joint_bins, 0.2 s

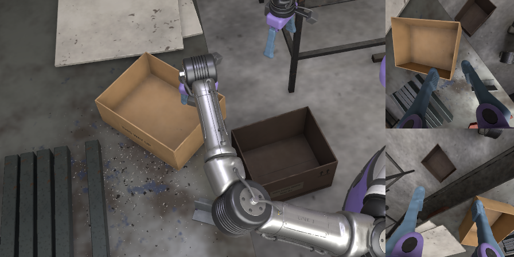R joints 123 20 -104 73 -60 97 -129, 530 -119 971, 0 0 -100, 0 100 0, 100. L joints -53 147 72 77 117 -82 -27, 582 193 995, 26 -18 -95, -91 -38 -18, 50. Torso joints 22. Camera 18 786 2093, 40 -39 -83, -79 -61 -9

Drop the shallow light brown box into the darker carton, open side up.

128 128 128 128 128 128 128 255 116 124 131 132 128 142 101 128 128
